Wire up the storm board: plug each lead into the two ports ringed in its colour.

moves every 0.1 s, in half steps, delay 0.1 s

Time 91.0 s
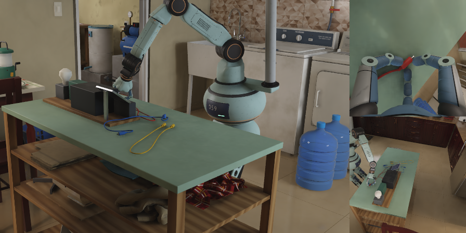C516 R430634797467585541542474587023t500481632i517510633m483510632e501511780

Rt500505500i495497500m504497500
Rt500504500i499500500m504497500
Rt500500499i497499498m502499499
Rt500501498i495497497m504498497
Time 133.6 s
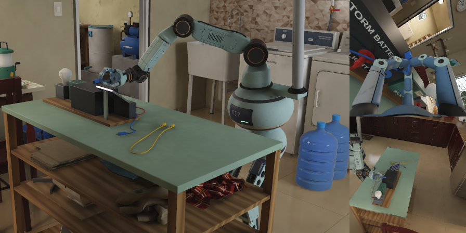C516 R412603762430503429438450560000t500495636i512507634m495504636e512536791

Rt500508493m509493492
Rt500509493i494496495m510492492
Ri493496495m510492491
hold
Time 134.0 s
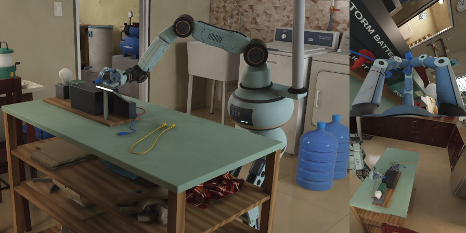C516 R412603762430503429438450560001t500496636i512507633m496505636e512536791

hold
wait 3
R503500503
R505500506
Rt500505494i495497496m506494493
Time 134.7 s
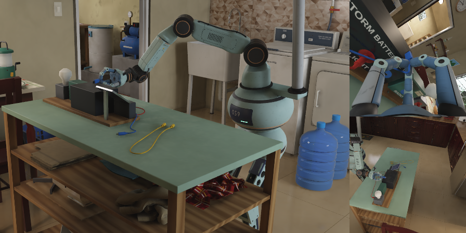C516 R413603762430503429438450560001t500496636i512507633m496505635e512536791

R501500501t500496496i498499498m498499496
Rt500491497i500500499m493502497
Rt500491498m492502499
Rt500493499i501502501m493503500
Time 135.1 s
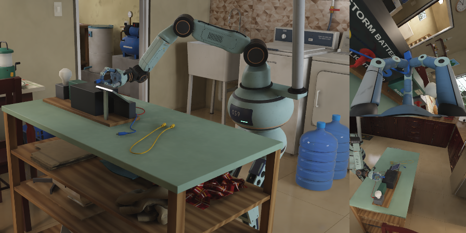C516 R413603763430503429438450560002t500493634i512506632m495504633e513536791

Rt500497500i501501501
Rm499501500
Rt500501500
R496498496500496500500t500501500
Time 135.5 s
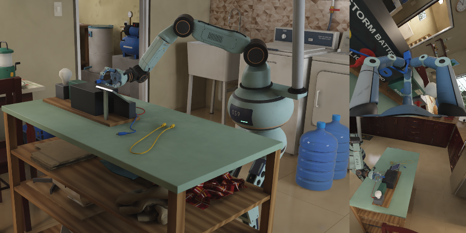C516 R413603763430503429438450560014t500485633i512507633m487507632e513536791

R492496494500490500500
R490496495500488500500
R490496495500490500500
R495498497500494500500
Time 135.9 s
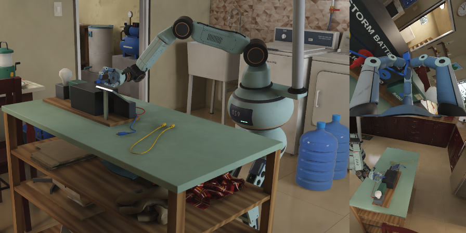C516 R412602762435503424434450555013t500486633i512507633m487508632e512539792

hold
hold
Rt500505500i496497500m504498500
hold
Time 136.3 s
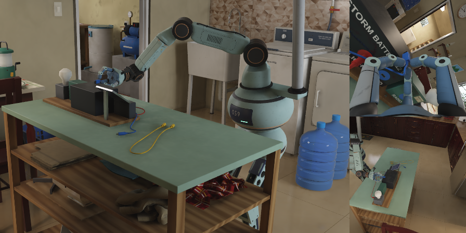C516 R411602761436503423433450554013t500486633i512507633m487507632e512540792

Rt500505500i495497500m504497500
Rt500505500i495497500m504497500
Rt500500499i495497500m500499500
Rt500503498i496498497m503498497
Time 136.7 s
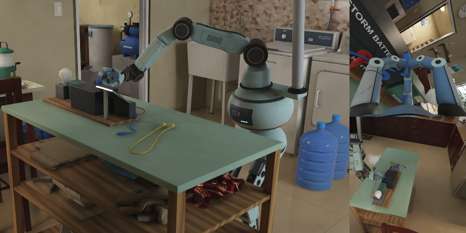C516 R411602761436503423433450554004t500491633i508505634m491505633e512540792

Rt500506496i493496494m508496495
Rt500507496i492496494m509496495
hold
hold
